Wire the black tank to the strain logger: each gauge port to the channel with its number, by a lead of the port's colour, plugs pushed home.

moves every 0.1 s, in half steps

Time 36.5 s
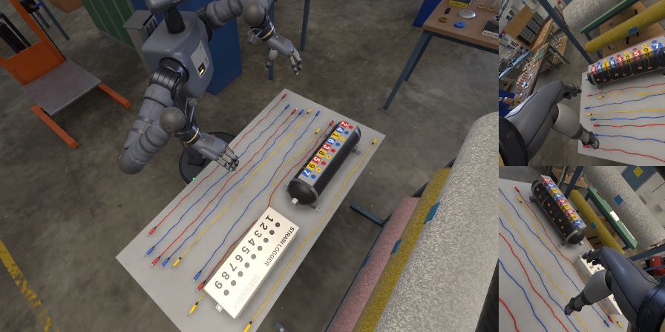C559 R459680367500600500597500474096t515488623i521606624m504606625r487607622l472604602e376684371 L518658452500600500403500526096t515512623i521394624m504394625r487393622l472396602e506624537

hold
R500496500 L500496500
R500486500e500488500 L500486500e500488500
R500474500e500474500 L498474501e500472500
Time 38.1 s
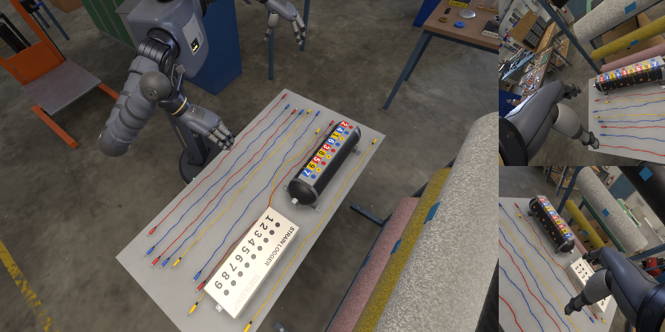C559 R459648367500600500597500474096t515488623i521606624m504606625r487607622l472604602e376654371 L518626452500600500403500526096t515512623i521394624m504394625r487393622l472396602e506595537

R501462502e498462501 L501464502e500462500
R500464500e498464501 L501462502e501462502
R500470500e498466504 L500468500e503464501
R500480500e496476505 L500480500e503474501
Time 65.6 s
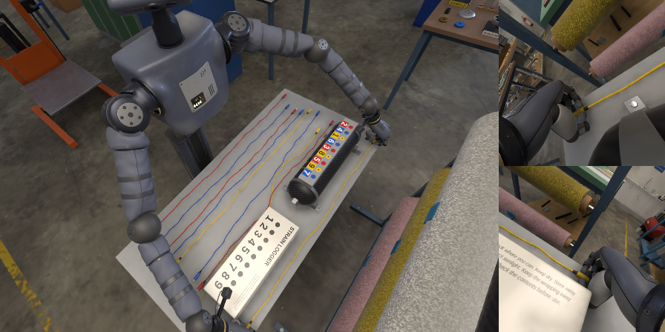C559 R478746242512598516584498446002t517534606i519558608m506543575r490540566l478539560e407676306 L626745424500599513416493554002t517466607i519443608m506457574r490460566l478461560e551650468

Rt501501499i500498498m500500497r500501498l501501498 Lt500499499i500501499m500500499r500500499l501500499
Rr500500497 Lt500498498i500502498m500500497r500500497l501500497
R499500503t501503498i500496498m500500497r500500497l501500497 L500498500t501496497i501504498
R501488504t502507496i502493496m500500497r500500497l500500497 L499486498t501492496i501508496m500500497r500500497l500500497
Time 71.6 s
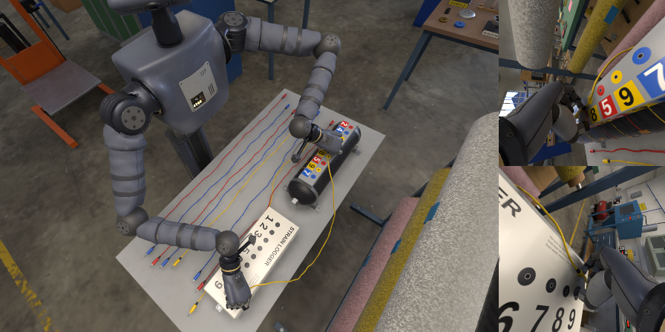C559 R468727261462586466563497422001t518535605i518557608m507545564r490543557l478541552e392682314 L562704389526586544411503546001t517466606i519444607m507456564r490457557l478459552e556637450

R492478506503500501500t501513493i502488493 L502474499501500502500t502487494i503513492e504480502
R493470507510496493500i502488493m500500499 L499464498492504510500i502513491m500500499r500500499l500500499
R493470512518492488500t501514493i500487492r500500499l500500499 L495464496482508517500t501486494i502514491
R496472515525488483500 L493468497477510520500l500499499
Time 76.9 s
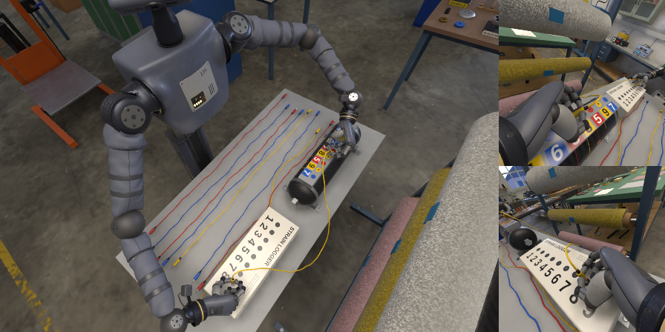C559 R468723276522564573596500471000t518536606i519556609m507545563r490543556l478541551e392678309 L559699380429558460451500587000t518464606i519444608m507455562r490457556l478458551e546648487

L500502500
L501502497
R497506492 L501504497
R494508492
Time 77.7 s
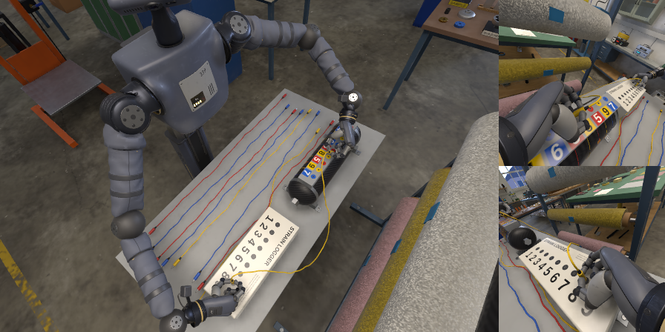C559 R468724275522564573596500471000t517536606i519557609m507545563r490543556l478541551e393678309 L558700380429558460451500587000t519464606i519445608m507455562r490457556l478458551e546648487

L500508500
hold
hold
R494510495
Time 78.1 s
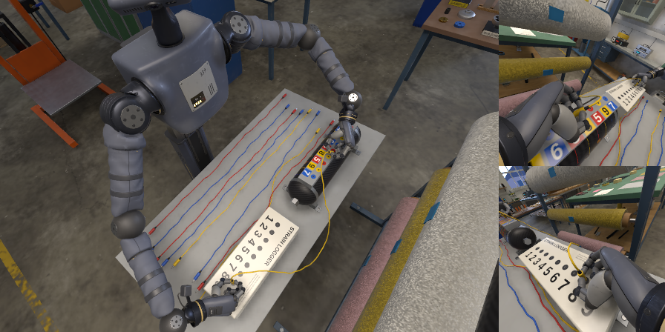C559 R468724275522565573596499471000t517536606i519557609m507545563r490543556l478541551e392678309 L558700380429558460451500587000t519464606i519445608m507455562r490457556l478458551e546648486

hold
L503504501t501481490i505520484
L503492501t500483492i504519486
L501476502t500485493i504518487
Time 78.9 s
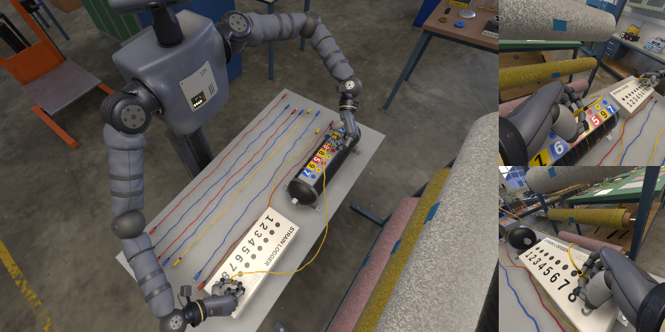C559 R468724275522564573596499471000t517536606i518557609m507545563r490543556l478541551e393678309 L559690383438568461445498583000t517464606i519444608m507455562r490457556l478458551e546640492

L502486506519484475500
L502494506521484474500
L500500507521484474500
L500504507519484475500t502488494i504515488
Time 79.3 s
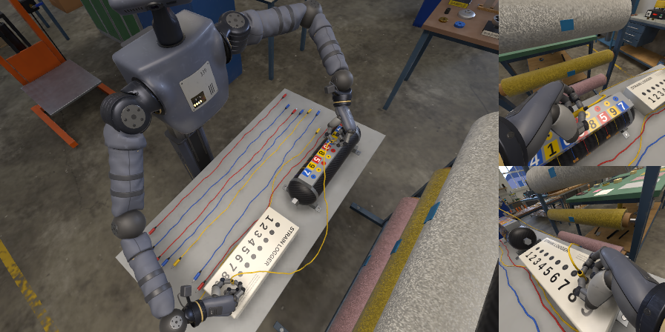C559 R468724275522564573596499471000t517536606i518557609m507545563r490543556l478541551e393678309 L560690386457584466435498576000t517464606i519444608m507455562r490457556l478458551e546631496

L500510507519484475500t502488495
L502514506522484475500e505490494
L501520504521484474500
L501528502519484475500
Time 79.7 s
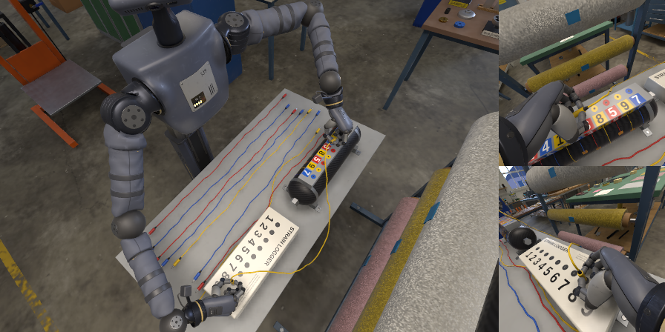C559 R468724275522564573596499471000t517536606i518557609m507545563r490543556l478541551e392678309 L561694388478594475426500567000t517465606i519444608m507455562r490457556l478458551e547629495

L501540502515486480500
L502546499510492486500
L501542497505496494500
L501534497503498498500
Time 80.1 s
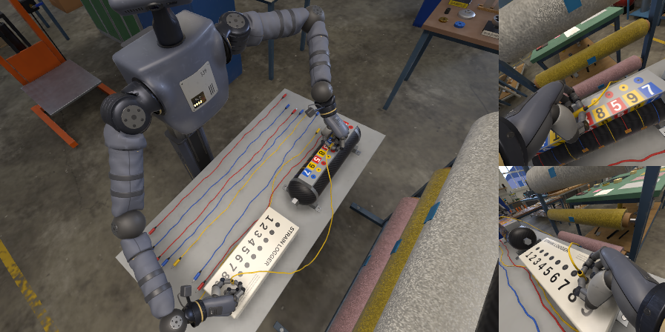C559 R468724275522565573596499471000t517536606i518557609m507545563r490543556l478541551e392678309 L562703389487597480422502563000t517465606i519444608m507455562r490457556l478458551e548634491

L499518498
hold
hold
hold
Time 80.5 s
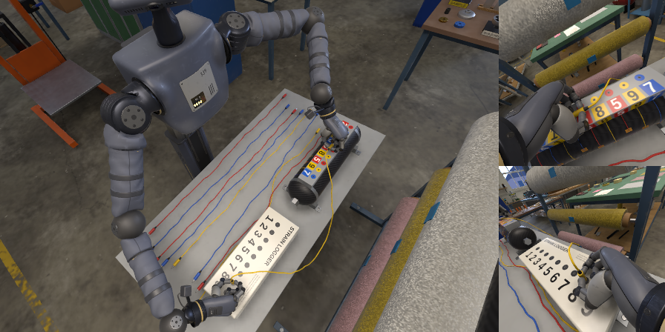C559 R468724275522564573596499471000t517536606i518557609m507545563r490543556l478541551e392678309 L562704389488597481422503563000t517465606i519445608m507455562r490457556l478458551e548635491

Rt503521487 L499500496t501489495i503513490
L499498496502500499500t501492497i503511492
L498498497510500490500t500493498i502510493
L498498497522500483500t501494499i502509494
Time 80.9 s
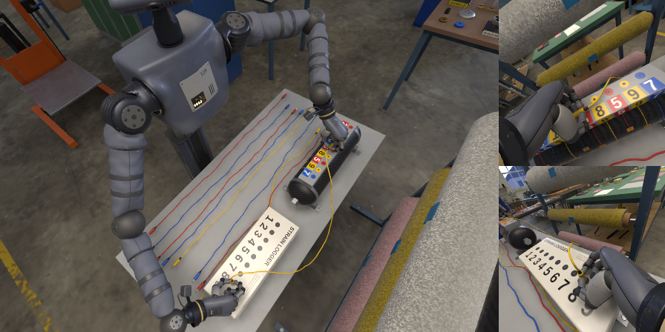C559 R468724275522565573596499471000t517536606i518557609m507545563r490543556l478541551e392678309 L562704389492599486422503563001t517466607i519445608m507455562r490457556l478458551e549635490

L498498494527500479500t501495498i502508495
L500498493526500478500i502507496
L499498496526498478500i501506496
L498498497527498479500
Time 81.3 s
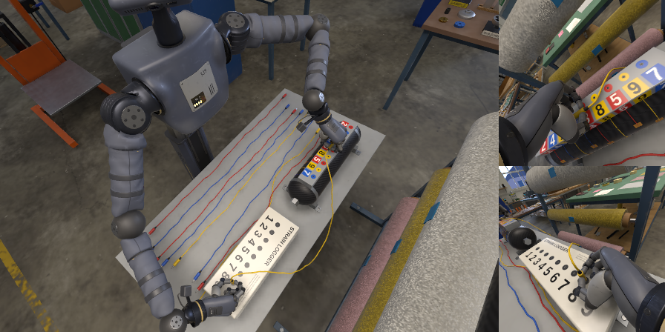C559 R468724275522565573596499471000t517536606i518557609m507545563r490543556l478541551e392678309 L562704390508599506422503563002t518466607i519445608m507455562r490457556l478458551e552637481

L498500497527500479500t500495498e514500447
L499500496526500478500i501505497
L499500496526498478500m500500501
L497500495527498479500
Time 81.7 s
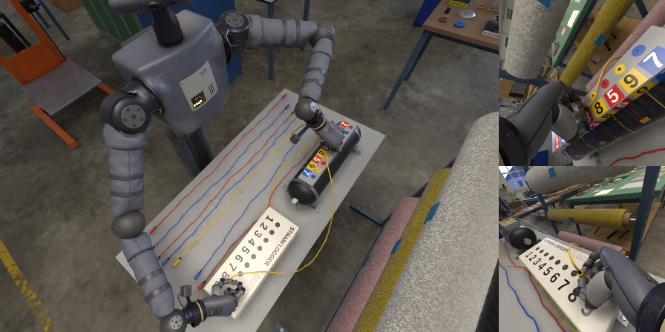C559 R468724275522565573596499471000t517536606i518557609m507545563r490543556l478541551e393678309 L563704390524594525422503563002t518467608i519445608m507455563r490457556l478458551e555638470

L498498494527500479500
L498500494525500480500m500501501r500500501
L498500497515500487500
Rt502520488i505478481 L498500497507500495500l501501501
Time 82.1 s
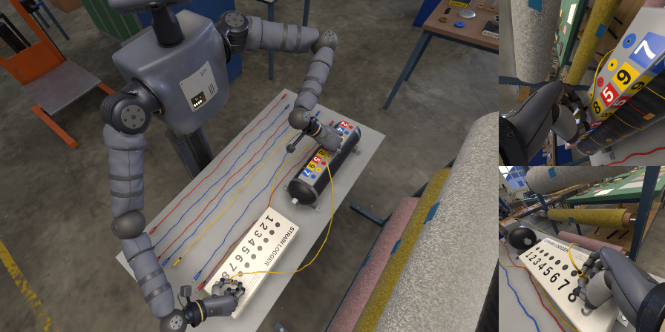C559 R468724275522564573596499471000t517536606i518557609m507545563r490543556l478541551e393678309 L563703390535586538423503563002t518467608i519444608m507456564r490457557l478458551e556639460

hold
hold
hold
hold
L498502494
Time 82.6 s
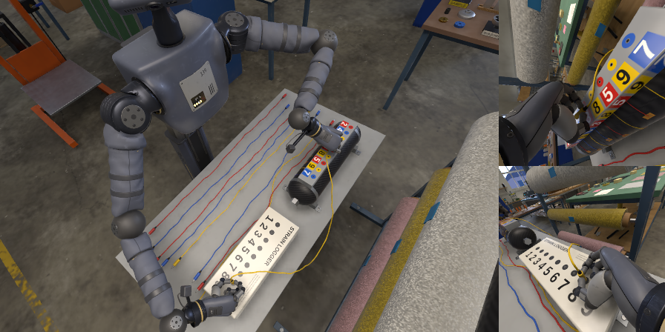C559 R468724275522565573596499471000t517536606i519557609m507545563r490543556l478541551e393678309 L563703390535586538423503563002t518467608i519444608m507456564r490457557l479459552e556639460

hold
L499500496
hold
hold
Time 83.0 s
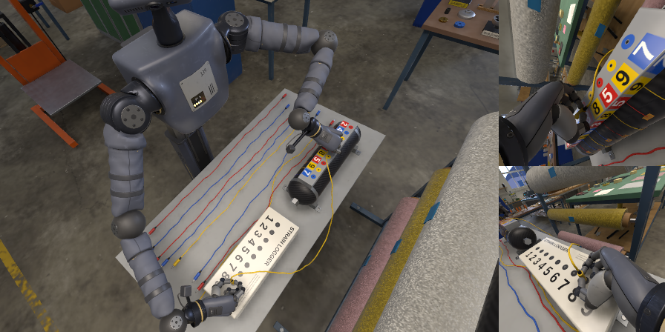C559 R468724275522565573596499471000t517536606i519557609m507545563r490543556l478541551e393678309 L563703390535586538423503563002t518467608i519444608m507456564r490457557l479459552e556639459

L499486496t501493497m500500501r500501500
L498472494498500501500t501488494i502510494r500501501
L497466492492502510500t502484491i503513491r500501500
L496466491486506519500m500500499r500499499e502474535
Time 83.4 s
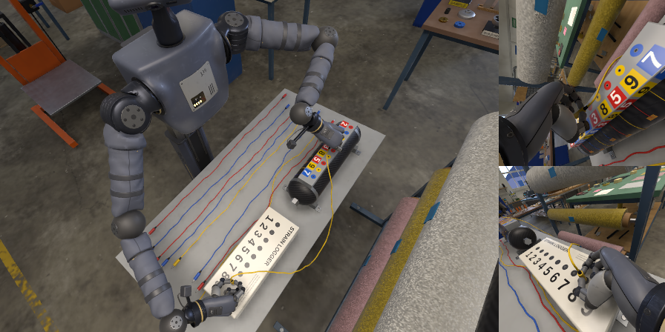C559 R468724275522565573596499471000t517536606i519557609m507545563r490543556l478541551e393678309 L563698389530589534423502564000t518465606i519444608m507456565r490458558l479459552e556637462

L494470492483508524500i502514491l500499499e500474546
L493476490479508526500t501486493i503514491m500499498e496480551
L492480488478508527500
L492480488478508527500
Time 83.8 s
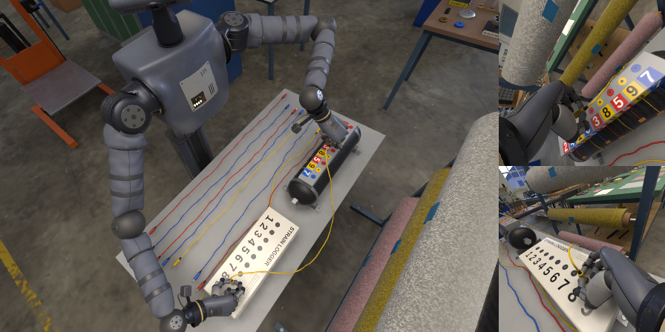C559 R468724275522565573596499471000t517536606i519557609m507545563r490543556l478541551e393678309 L560693387513597518428497569000t518465606i519444608m507455563r490457557l478458551e555633472

L492482488478508527500
L492484488479508526500
L493484490479508526500
L493486490478508527500
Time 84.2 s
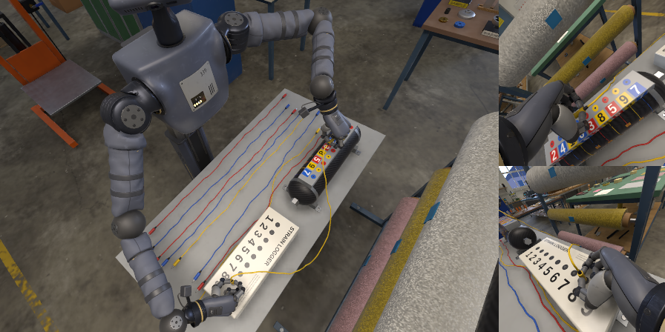C559 R468724275522565573596499471000t517536606i519557609m507545563r490543556l478541551e393678309 L558689385494600501433495574000t518465606i519444608m507455563r490457557l478458551e553631481

L492488488478508527500
L494490487479508526500
L494492487480508528500
L494492487479508529500
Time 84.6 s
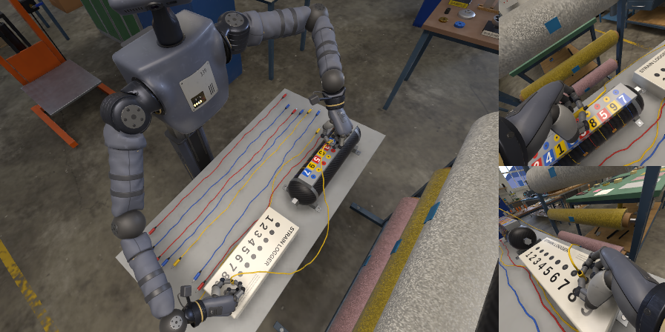C559 R468724275522565573596499471000t517536606i519557609m507545563r490543556l478541551e393678309 L556687382472595486439494579000t518465606i519444608m507455563r490457557l478458551e551631487

L494494487478508527500
L495498489479508526500
L495502489479508526500
L495504486478506527500e496510505
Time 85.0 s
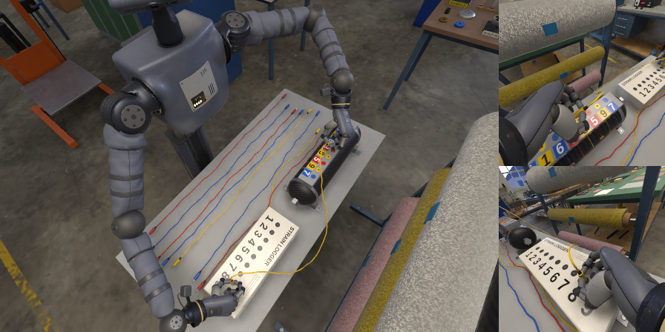C559 R468724275522565573596499471000t517536606i519557609m507545563r490543556l478541551e393678309 L554686380453584474445495583000t518465606i519444608m507455563r490457557l478458551e549632490

Rt503520489i505478480 L497508488478506527500
L498514487479508526500
L499522488479508526500
L499530488479508526500
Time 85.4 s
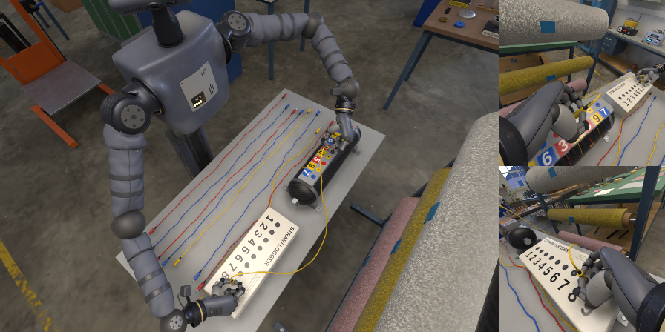C559 R468724275522565573596499471000t517535606i519557609m507545563r490543556l478541551e393678309 L554689377436568464450499587000t518465606i519444608m507455563r490457557l478458551e548638489

L500536490487506516500
L500534493
L499520496
L498506497500498500500
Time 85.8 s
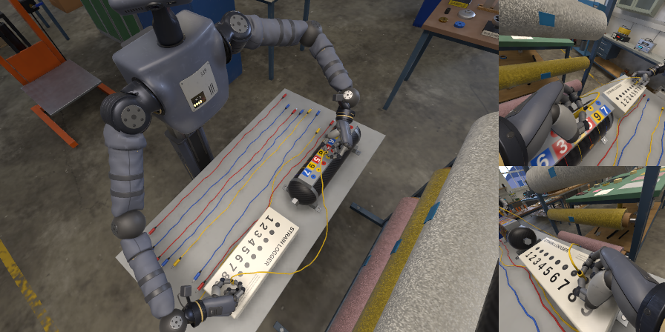C559 R468724275522565573596499471000t517535606i519557609m507545563r490543556l478541551e393678309 L554695377432563463452500588000t518465606i519444608m507455563r490457557l478458551e547645487

hold
L498500497500500500500
hold
hold
L499510496502500496500
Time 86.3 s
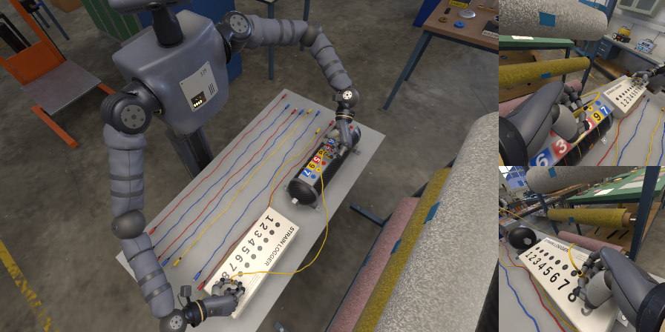C559 R468724275522565573596499471000t517535606i519557609m507545563r490543556l478541551e393678309 L554695377432563462452500587000t518465606i519444608m507455563r490457557l478458551e547645487

L499520496504502492500
L501520497
L501514497
L501510497
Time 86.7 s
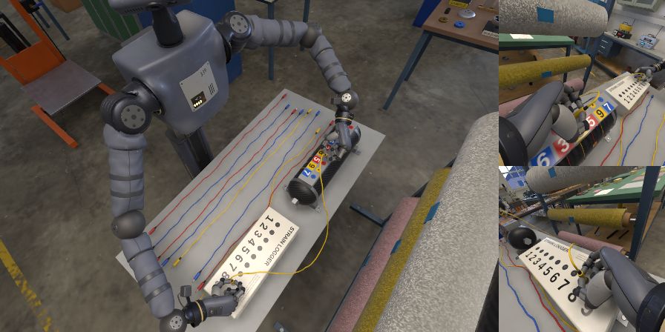C559 R468724275522565573596499471000t517535606i519557609m507545563r490543556l478541551e393678309 L554698377434566464452500588000t518465606i519444608m507455563r490457557l478458551e547646486

L501508497
hold
hold
hold
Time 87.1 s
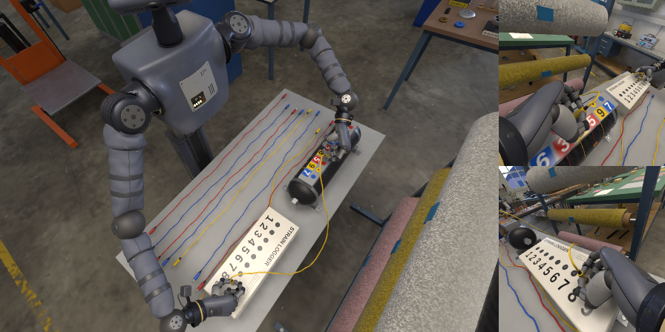C559 R468724275522565573596499471000t517536606i519557609m507545563r490543556l478541551e393678309 L554700377434566464452500588000t518465606i519444608m507455563r490457557l478458551e547647486

L503500501499500503500t502481489i504519486
L506500501498500504500t503479487i505520484r499500499
L508500502498500504500i505521484
L509498503498500504500
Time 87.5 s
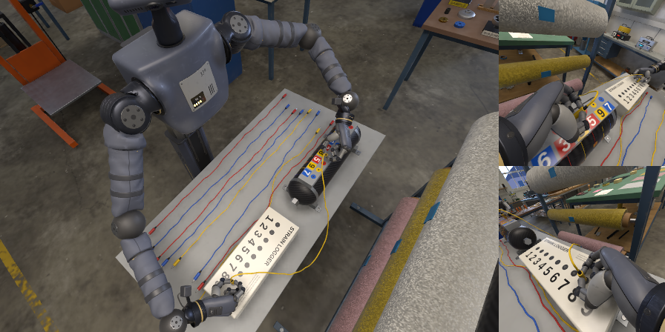C559 R468724275522565573596499471000t517536606i519557609m507545563r490543556l478541551e393678309 L555699377432564463453500588000t518464606i519444608m507455563r490457556l478458551e547648486

L511498505499500506500
L511500505499500506500
L511500505498498504500
L512502507498498504500
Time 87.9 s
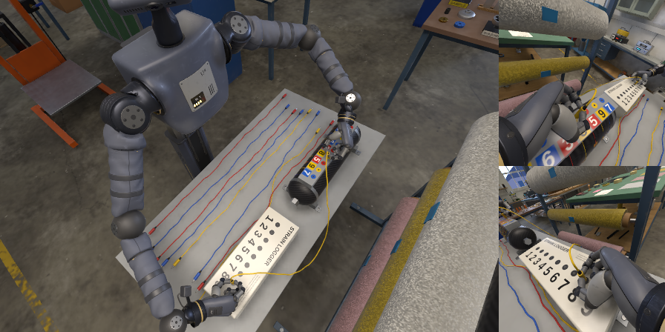C559 R468724275522564573596499471000t517536606i519557609m507545563r490543556l478541551e393678309 L556698378430560462452500588000t518465607i518444608m507455563r489457556l478458551e546649486

L513502508499500506500
L512502507499500506500
L508502504e501496502
L503504505e502490503
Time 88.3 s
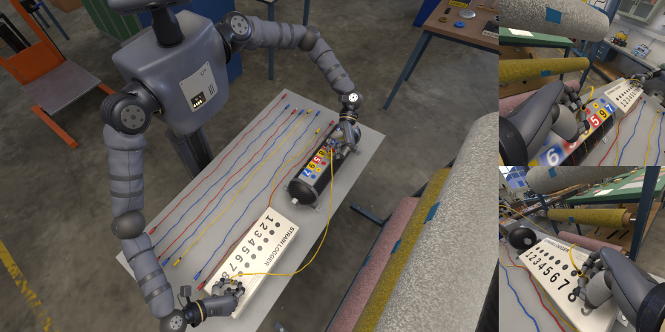C559 R468724275522564573596499471000t517536606i519557609m507545563r490543556l478541551e393678309 L557698379428557461452500588000t519465607i518444609m507455563r489457556l478458551e546649486

L504504502e501496502
L504506499
L504506502
L502508503
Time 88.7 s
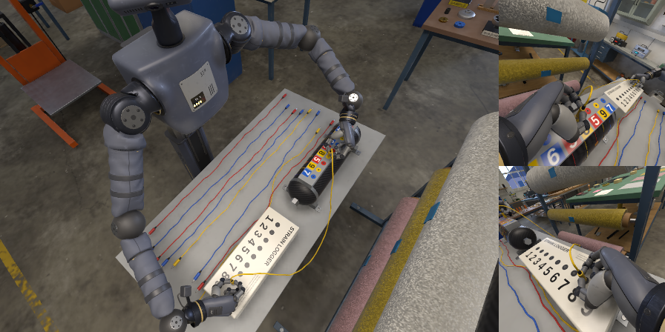C559 R468724275522564573596499471000t517536606i519557609m507545563r490543556l478541551e393678309 L557698379428557461452500588000t519465607i518444609m507455563r489457556l478458551e546649486

Li505522482
L503508501
L501506502
hold
